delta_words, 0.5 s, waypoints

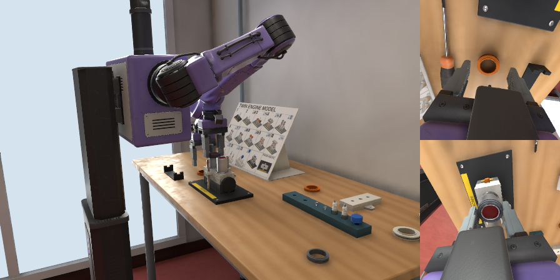R 2 284 1206, 0 100 0, 91 0 42, 47. L -40 357 1373, 0 100 0, -91 0 -42, 72. Base. Camera 416, -1 19 98, 100 4 0

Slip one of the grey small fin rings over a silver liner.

R down 13 tipaway 0 close 10 L right 0 B499500500
